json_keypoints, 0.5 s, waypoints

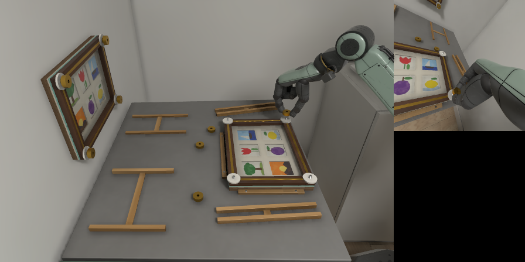R 566 81 851, 3 0 -100, 99 11 3, 9, tips 20 37 148, 21 75 150, 8 54 76, -13 52 68. Base. Camera 186 765 1306, 63 -52 -58, -66 -75 -4
{"arm": {"points": [562.8, 80.4, 970.6, 551.9, 79.2, 850.2, 580.3, 82.4, 851.0], "thumb": [19.9, 37.0, 148.5], "index": [20.8, 75.2, 150.0], "middle": [7.9, 54.1, 76.1], "ring": [-13.5, 51.6, 67.6]}, "base": [0.0, 0.0, 0.000]}

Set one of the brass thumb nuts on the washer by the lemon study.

{"arm": {"points": [564.4, 79.5, 957.5, 556.2, 79.0, 837.4, 576.1, 81.4, 837.7], "thumb": [20.6, 46.2, 146.2], "index": [22.0, 65.1, 146.9], "middle": [7.9, 54.1, 76.0], "ring": [-13.4, 50.7, 68.1]}, "base": [0.1, 0.0, -0.001]}
